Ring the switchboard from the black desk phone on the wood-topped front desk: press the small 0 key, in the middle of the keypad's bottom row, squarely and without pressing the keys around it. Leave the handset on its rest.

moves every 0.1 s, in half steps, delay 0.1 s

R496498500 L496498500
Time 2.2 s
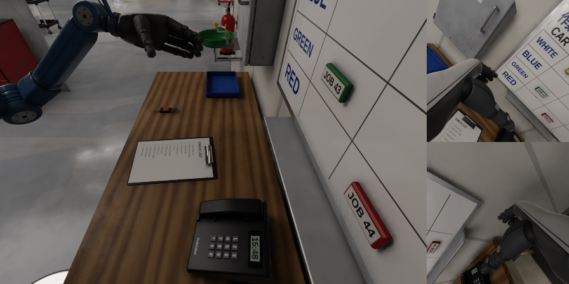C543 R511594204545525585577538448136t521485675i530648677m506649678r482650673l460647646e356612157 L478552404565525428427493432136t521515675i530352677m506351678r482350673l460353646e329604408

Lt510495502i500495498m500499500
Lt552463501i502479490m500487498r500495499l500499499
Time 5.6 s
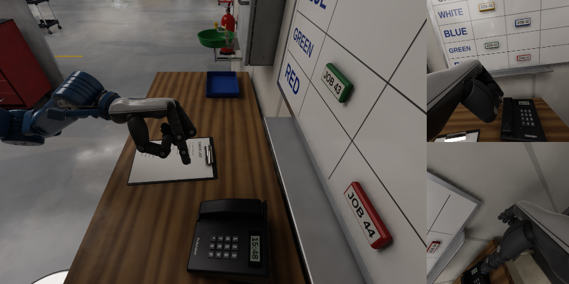C543 R511594204545525585577538448136t521485675i530648677m506649678r482650673l460647646e356612157 L488592325554574459416550480000t530438614i525432677m509438605r486443594l469445585e342616387

L515564407534512496500e532506466
L515570411533512494500e528508466
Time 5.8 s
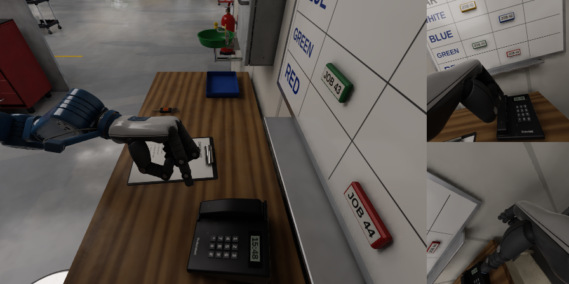C543 R511594203545525585577538448136t521485675i530648677m506649678r482650673l460647646e356612157 L490599316553578467416553490000t530438614i525432677m509438605r486443594l469445585e345617383

L515570428532510494500e524508467
L515570446528508495500e519506473
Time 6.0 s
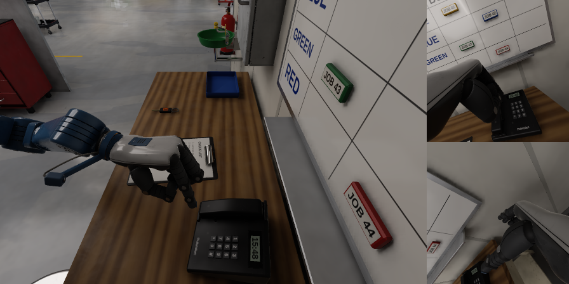C543 R511594203545525585577538448136t521485675i530648677m506649678r482650673l460647646e356612157 L492607308554580474417555500000t530438614i525432677m509438605r486443594l469445585e348618380

L512556466520506496500e512502482
L508540485514506498500e507502491
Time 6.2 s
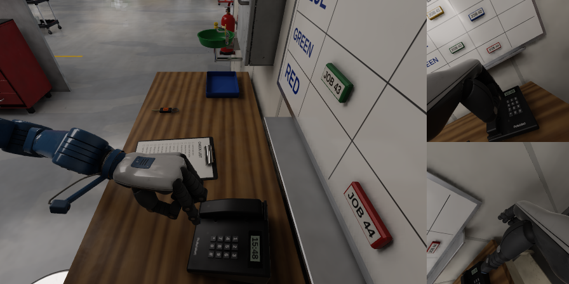C543 R511594203545525585577538448136t521485675i530648677m506649678r482650673l460647646e356612157 L494614304554582480418556507000t530438614i525432677m509438605r486443594l469445585e349618378

L503522496508504499500e503500496
Le502500500
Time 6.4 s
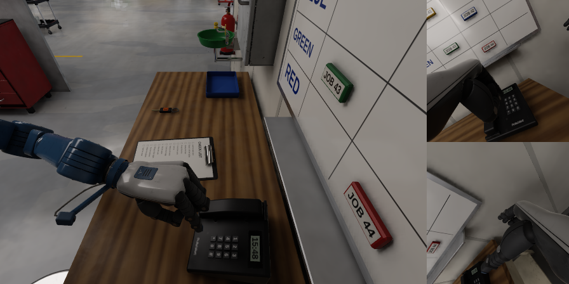C543 R511594204545525585577538448136t521485675i530648677m506649678r482650673l460647646e356612157 L495617303554582482418556510000t530438614i525432677m509438605r486443594l469445585e350619377

hold
hold
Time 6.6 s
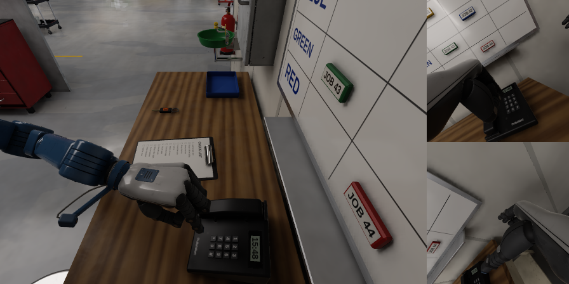C543 R511594204545525585577538448136t521485675i530648677m506649678r482650673l460647646e356612157 L495617303554582482418556510000t530438614i525432677m509438605r486443594l469445585e349619377

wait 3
L494496501
hold
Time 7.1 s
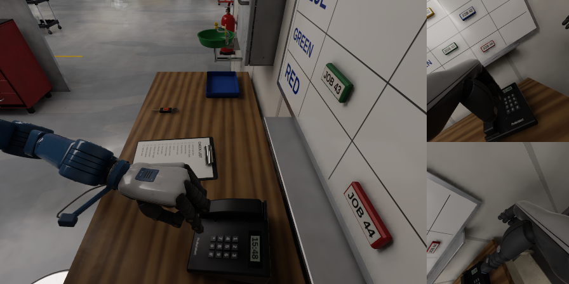C543 R511594204545525585577538448136t521485675i530648677m506649678r482650673l460647646e356612157 L494617303554582482418556510000t530438614i525432677m509438605r486443594l469445585e349619377

L496496500
hold
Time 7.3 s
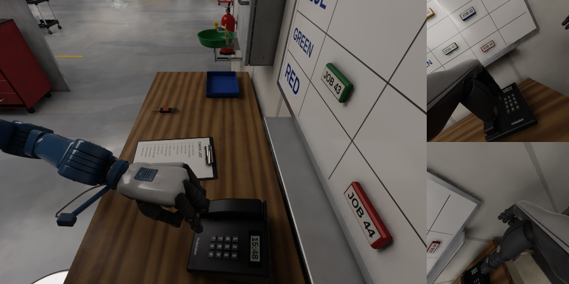C543 R511594204545525585577538448136t521485675i530648677m506649678r482650673l460647646e356612157 L494617304554582482418556510000t530438614i525432677m509438605r486443594l469445585e349619378

hold
L502508500
L506522501
L512542501
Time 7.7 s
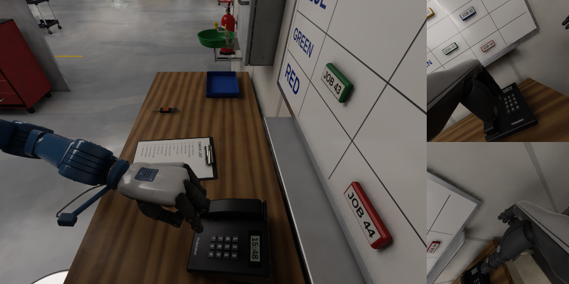C543 R511594204545525585577538448136t521485675i530648677m506649678r482650673l460647646e356612157 L495618304554582482418556510000t530438614i525432677m509438605r486443594l469445585e349619377

L516554500
L518562498
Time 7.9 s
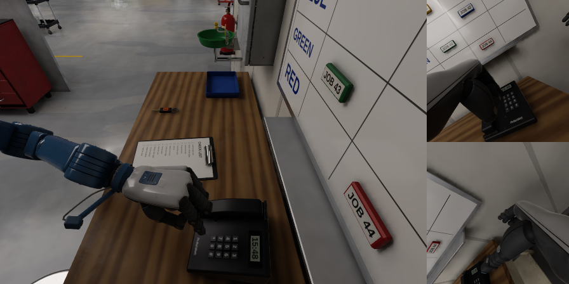C543 R511594204545525585577538448136t521485675i530648677m506649678r482650673l460647646e356612157 L497623304554582482418556510000t530438614i525432677m509438605r486443594l469445585e349620375

L516560498
L512548499e498510482
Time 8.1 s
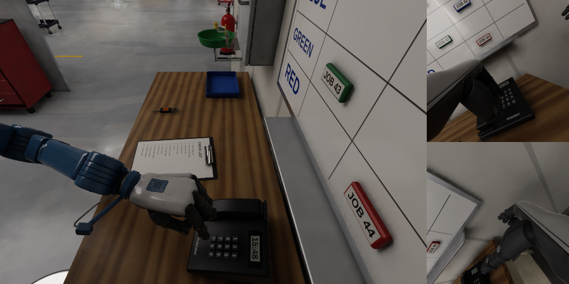C543 R511594204545525585577538448136t521485675i530648677m506649678r482650673l460647646e356612157 L499630303554582482418556511000t530438614i525432677m509438605r486443594l469445585e348622373

L506534501e499506488
L504520501e501504490
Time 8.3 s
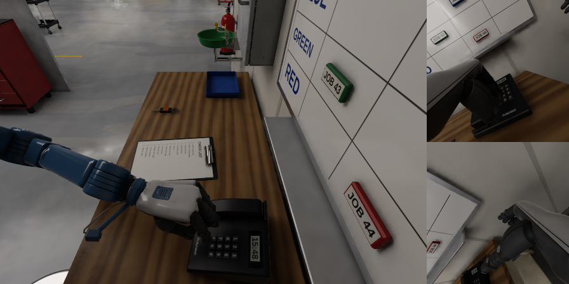C543 R511594203545525585577538448136t521485675i530648677m506649678r482650673l460647646e356612157 L500635303554582482418556510000t530438614i525432677m509438605r486443594l469445585e348622372

L502516500e501504490
L502510498e501504492
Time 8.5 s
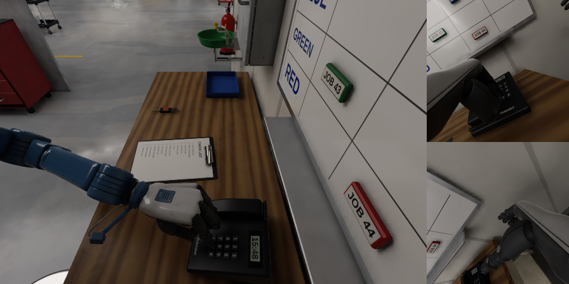C543 R511594204545525585577538448136t521485675i530648677m506649678r482650673l460647646e356612157 L501637303554582482418556510000t530438614i525432677m509438605r486443594l469445585e348623371

L500510500e501502494
L500508500e501502494
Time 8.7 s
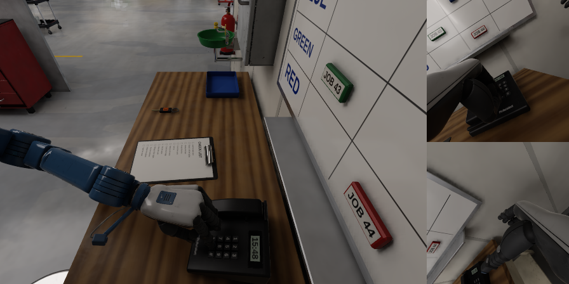C543 R511594204545525585577538448136t521485675i530648677m506649678r482650673l460647646e356612157 L501639303554582482418556510000t530438614i525432677m509438605r486443594l469445585e348623371

L500506500i500502499e501502494
L500506500e503502496
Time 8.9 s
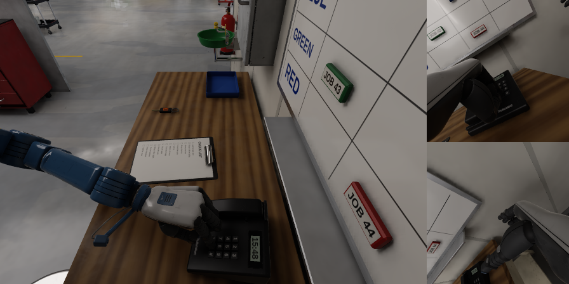C543 R511594204545525585577538448136t521485675i530648677m506649678r482650673l460647646e356612157 L501639303554582482418557510000t530438614i525432677m509438605r486443594l469445585e348623370

L500508500i499501500e503502496
Li499499501e501500496
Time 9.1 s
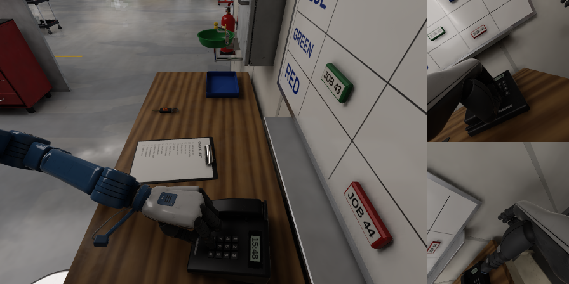C543 R511594204545525585577538448136t521485675i530648677m506649678r482650673l460647646e356612157 L502639303555582481418557510000t530438614i525432677m509438605r486443594l469445585e348623370

L498508500
Li500501500
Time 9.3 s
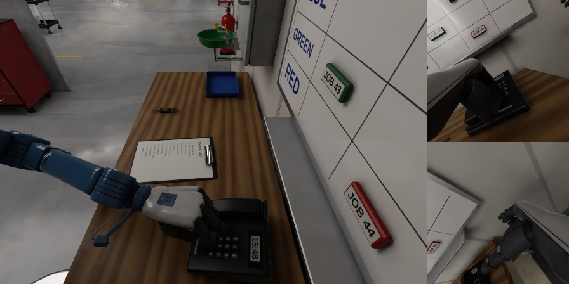C543 R511593204545525585577538448136t521485675i530648677m506649678r482650673l460647646e356612157 L501639303555582481418557510000t530438614i524432677m509438605r486443594l469445585e348623370

hold
L498504500
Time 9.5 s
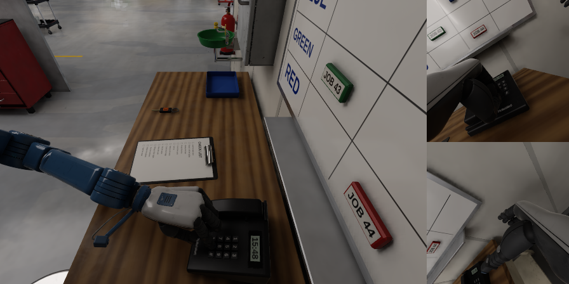C543 R511594204545525585577538448136t521485675i530648677m506649678r482650673l460647646e356612157 L501639303555582481418557510000t530438614i524432677m509438605r486443594l469445585e348623370

L494494501
L488476503
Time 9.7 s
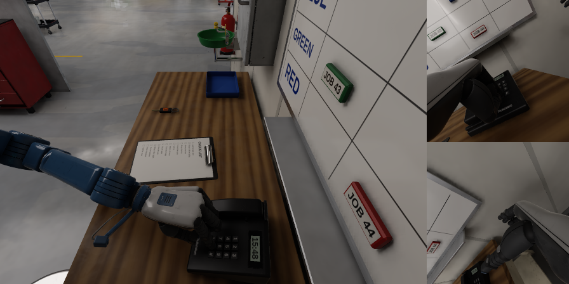C543 R511594204545525585577538448136t521485675i530648677m506649678r482650673l460647646e356612157 L501639303555582482418557510000t530438614i524432677m509438605r486443594l469445585e347623370

L478444505
L468420504i500499500e504482530
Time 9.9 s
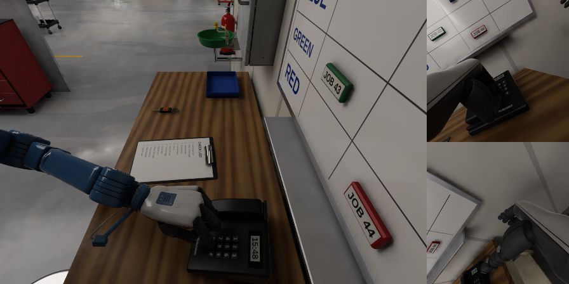C543 R512594204545525585577538448136t521485675i530648677m506649678r482650673l460647646e356612157 L500637303554582482418557510000t530438614i525433677m509438605r486443594l469445585e347623372

L458410505i500499500e502480536
L453410508500500500500e500480536
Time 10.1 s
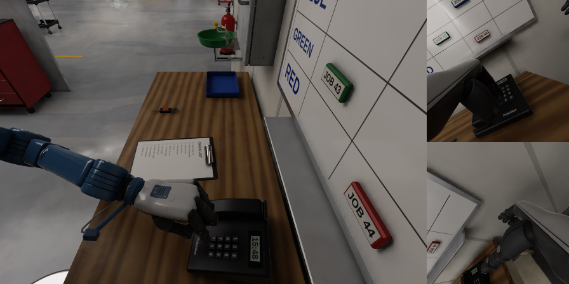C543 R511594204545525585577538448136t521485675i530648677m506649678r482650673l460647646e356612157 L497628304555582482418557510000t530438614i525433676m509438605r486443594l469445585e347621375

L446416507
L442424507
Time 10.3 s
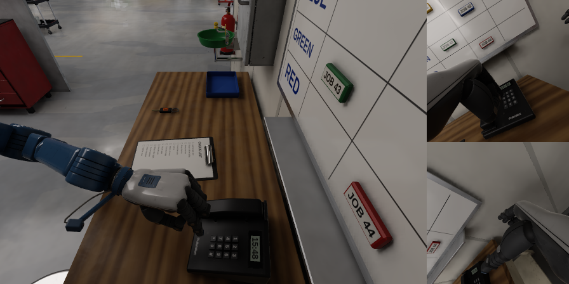C543 R511594204545525585577538448136t521485675i530648677m506649678r482650673l460647646e356612157 L492619305555582482418557510000t530438614i525432676m509438605r486443594l469445585e345620379

L450442506
L462460505
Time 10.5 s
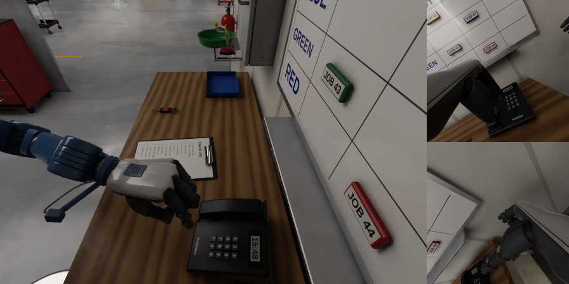C543 R511594204545525585577538448136t521485675i530648677m506649678r482650673l460647646e356612157 L486611305555581482419557510000t530438614i525432677m509438605r486443594l469445585e344619381

L478480503
hold
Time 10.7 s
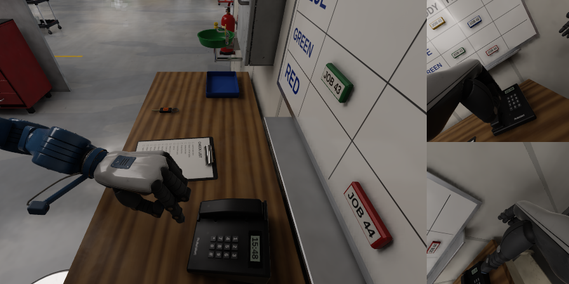C543 R511594204545525585577538448136t521485675i530648677m506649678r482650673l460647646e356612157 L483608306555582482419557510000t530438614i525432677m509438605r486443594l469445585e343619382

hold
hold
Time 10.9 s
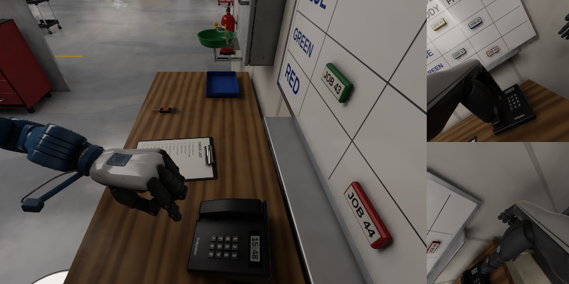C543 R511594204545525585577538448136t521485675i530648677m506649678r482650673l460647646e356612157 L483608306555582482418557510000t530438614i525432677m509438605r486443594l469445585e343619383

Li500502500
Lt499499511i499490503m500500506r500500501
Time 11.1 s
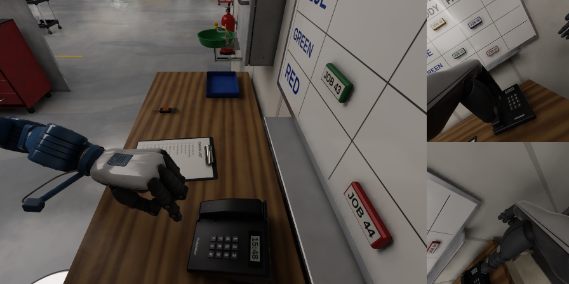C543 R511594204545525585577538448136t521485675i530648677m506649678r482650673l460647646e356612157 L483608306554582482418557510000t530438614i525432677m509438605r486443594l469445585e343619383

Lt497511541i499472506m499494530r500503518l501503507
Lt494545559i501442504m497463560r498486554l500500537
